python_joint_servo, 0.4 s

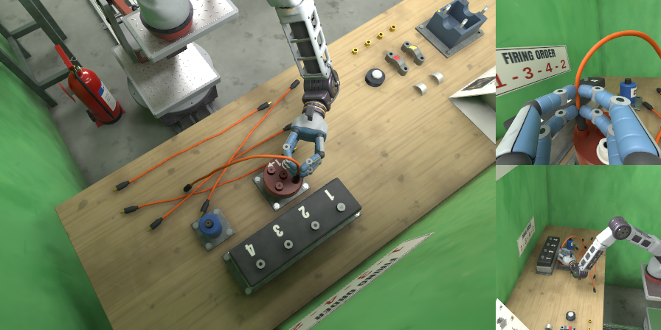R joints -20 52 99 -107 81 -109, 983 -2 143, 63 -78 -1, -77 -62 -14, 2, tips 18 -10 144, 18 8 144, -18 9 144, -18 -8 144. Torso joints 395. Base. Camera 1145 -248 926, -29 18 -94, 56 83 -2
arm.servo_j([-0.345, 0.907, 1.734, -1.861, 1.408, -1.909])
arm.gripper.move(0.002)
arm.move_thumb(0.018, -0.010, 0.144)
arm.move_index(0.018, 0.008, 0.144)
arm.move_middle(-0.018, 0.009, 0.144)
arm.move_ring(-0.018, -0.008, 0.144)
torso.move(0.395)
base.move(0.000, 0.000, 0.000)

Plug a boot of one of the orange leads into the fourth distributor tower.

arm.servo_j([-0.342, 0.904, 1.745, -1.858, 1.385, -1.915])
arm.gripper.move(0.000)
arm.move_thumb(0.018, 0.031, 0.111)
arm.move_index(0.018, -0.043, 0.090)
arm.move_middle(-0.018, -0.043, 0.090)
arm.move_ring(-0.018, 0.043, 0.090)
torso.move(0.394)
